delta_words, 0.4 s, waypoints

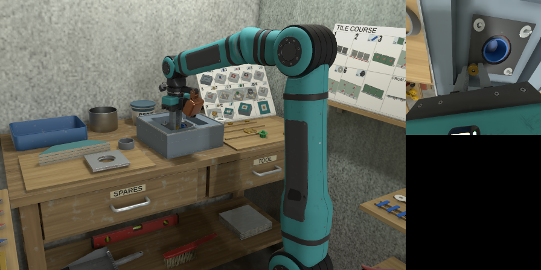R -89 428 1290, 0 100 0, 57 0 82, 22. Camera 517, 1 34 94, 100 -3 0

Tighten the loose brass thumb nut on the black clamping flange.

R right 0 tipaway 0 open 14
